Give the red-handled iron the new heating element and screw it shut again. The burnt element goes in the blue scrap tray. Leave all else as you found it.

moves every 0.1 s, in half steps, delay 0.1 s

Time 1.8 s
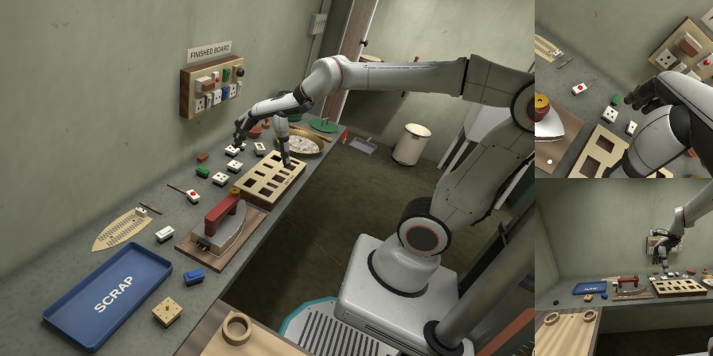C534 R515614451500600500409500542136t521485675i530648677m506649678r482650673l460647646e633529388

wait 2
Re499492502
Re496484502
Re496478502
R502502501e495472503
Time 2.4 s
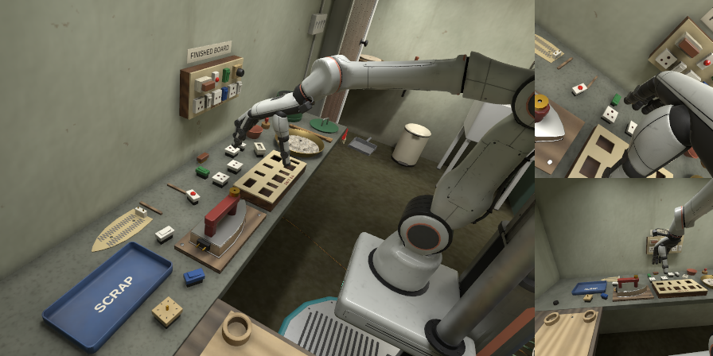C534 R515614451500600500409500542136t521485675i530648677m506649678r482650673l460647646e632528388

Re493466505
Re491462505
Re491458505
Re489456507
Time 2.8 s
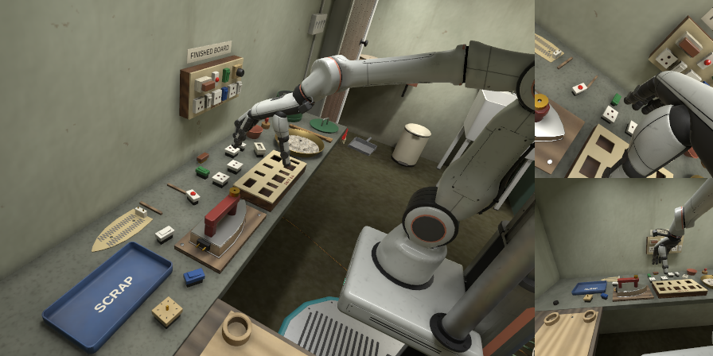C534 R515614452500600500409501542136t521485675i530648677m506649678r482650673l460647646e631521389

Re488456508
Re488458508
Re488460508
Re488464508
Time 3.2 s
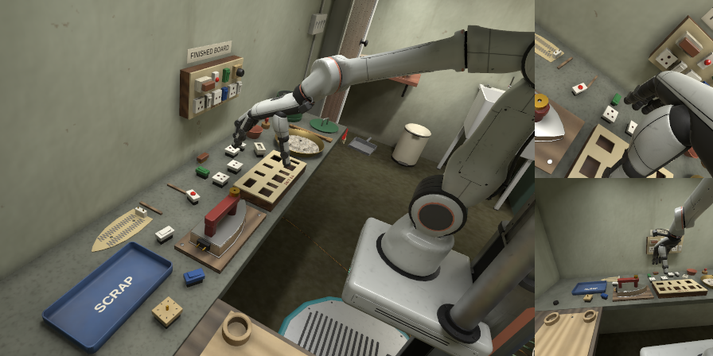C534 R515614452500600500409501542136t521484675i530648677m506649678r482650673l460647646e628511391

Re488466508
R501498498e489472507
Re493478505
hold
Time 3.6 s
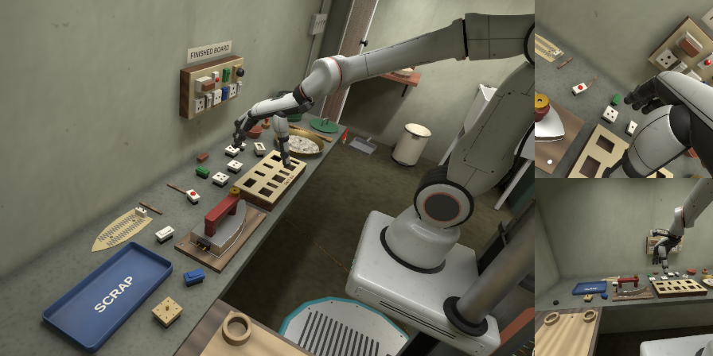C534 R515614451500600500409500542136t521484675i530648677m506649678r482650673l460647646e625504392

hold
hold
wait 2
Ri501500500r500497501
Ri502500500m501500500r500465500l501486506
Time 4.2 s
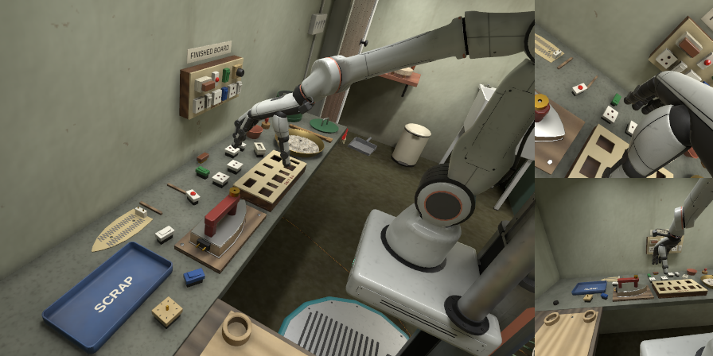C534 R515614451500600500409500542136t521484675i530648677m506649678r482650673l460647646e625503393

Ri503500500m502500500r501423476l505444506
Rm503500500r503418439l510413476
Rr504449424l508429440
Rl504467438
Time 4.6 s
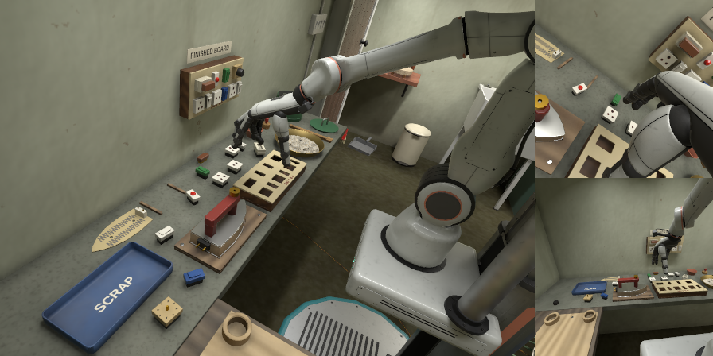C534 R515614451500600500409500542136t521484675i533648677m508649678r484562630l468569638e625503393

Ri501500500r501499480l501497464
Rl501500492
Rt500503501i500494501m500497500r500500499l501501495
R500498497500502500500t500509501i500488501m500491500r500500499
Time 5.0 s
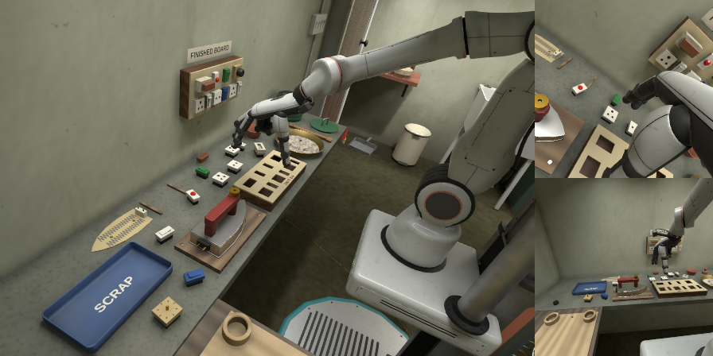C534 R515614451500600500409500542136t521484675i534648677m509649678r486557595l470555588e625503393

R498498493500506500500t500511501i500486500m500488500
R496498489500510500500t500511500i500489500m500488500
R494498485500512500500t500511500i500489500m500488500
R492498481500514500500t500513500i500487500m500488500
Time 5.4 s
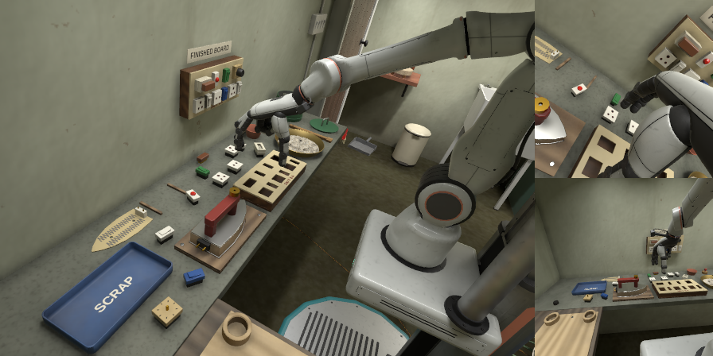C534 R514614450500600500412500547115t522498676i533631678m509635678r486557594l470555585e626503392

R492498478500516500500t500513500i500488500m500488500
R490498477500518500500t500512500i500488500m500488500
R490498477500520500500t500511500i500488500m500488500
R490496474500520500500t500511500i500488500m500488500
